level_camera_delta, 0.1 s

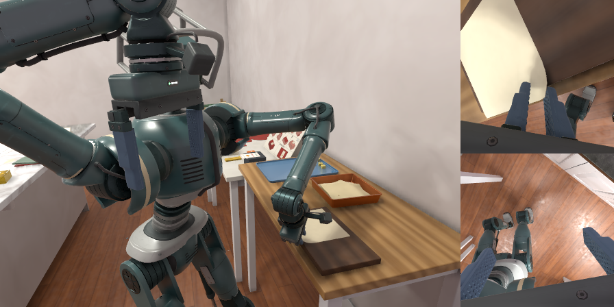R -91 131 346, 0 100 0, -52 0 -85, 110. L 186 520 684, 30 84 45, -46 54 -71, 19. Base. Camera 563, -2 33 94, 100 5 0

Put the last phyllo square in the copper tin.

L500500500500500500495 B500500500
